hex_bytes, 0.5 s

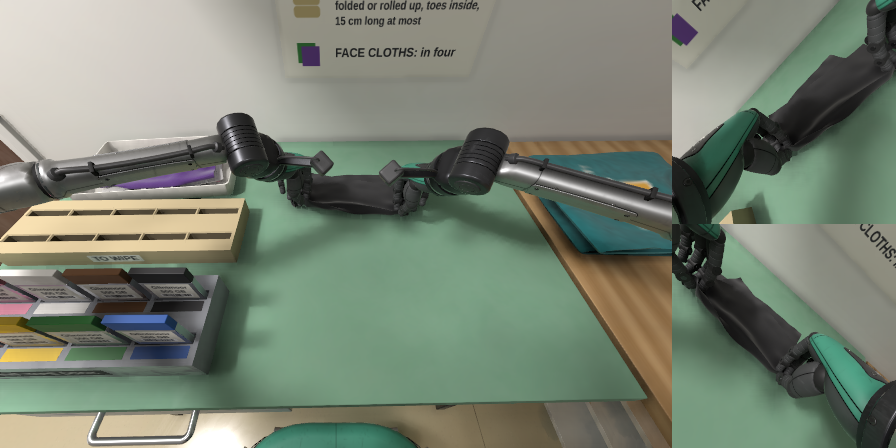R 133 398 370, -6 100 0, -15 -1 99, 0, tips 15 44 123, 20 57 126, 3 56 125, -12 50 122, -28 52 109. L -72 397 399, 4 100 -1, -26 0 -96, 0, tips 14 -43 122, 21 -56 125, 4 -54 124, -13 -51 122, -28 -53 110. Base. Head 0 38. Camera 1217, 0 77 64, 100 0 0

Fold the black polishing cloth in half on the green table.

8028027ED8008008009487DA5AC89380F9B084C80094A8307FF9318088059098018027FD7EB8008008009477D3A4389A8116658457F66B18308076FA7F98006FB7FB800800800800800
